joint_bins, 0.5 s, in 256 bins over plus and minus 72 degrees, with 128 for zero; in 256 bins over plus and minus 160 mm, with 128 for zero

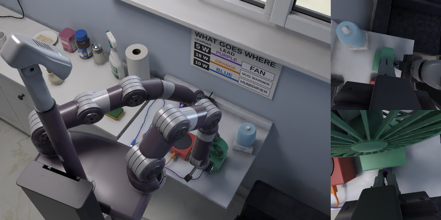R joints 31 43 64 83 -14 -30 -7, 339 -323 37, 34 -6 -94, -18 -98 0, 12. L joints -48 80 -11 57 37 40 -78, 410 -335 203, -9 -49 -87, -98 17 0, 2. Torso joints 858. Base. Camera -466 -505 1575, 54 24 -80, 38 -92 -2

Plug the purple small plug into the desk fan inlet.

128 128 128 128 128 128 128 64 128 128 128 128 128 128 128 16 128 128 128 128
